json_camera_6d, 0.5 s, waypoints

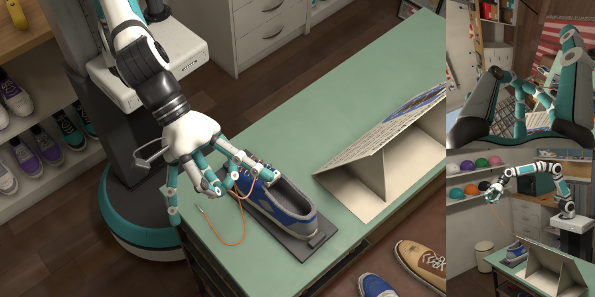R 2 74 816, 52 84 16, 31 -36 88, 2, tips 0 -8 134, 94 -30 143, 7 8 134, -6 7 134, -100 -32 140. Base. Camera 1114, -8 -58 -81
{"arm": {"position": [0.002, 0.074, 0.816], "rotation": [-0.793, 0.411, 0.449, 0.310, -0.362, 0.879], "gripper": 0.002, "thumb": [0.000, -0.008, 0.134], "index": [0.094, -0.030, 0.143], "middle": [0.007, 0.008, 0.134], "ring": [-0.006, 0.007, 0.134], "little": [-0.100, -0.032, 0.140]}, "base": [0.000, 0.000, 0.000]}

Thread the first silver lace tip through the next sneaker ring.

{"arm": {"position": [0.114, 0.059, 0.810], "rotation": [-0.815, 0.526, 0.243, 0.128, -0.246, 0.961], "gripper": 0.000, "thumb": [0.000, -0.002, 0.130], "index": [0.094, -0.030, 0.143], "middle": [0.003, 0.003, 0.130], "ring": [-0.003, 0.004, 0.131], "little": [-0.102, -0.033, 0.138]}, "base": [0.000, 0.000, 0.000]}
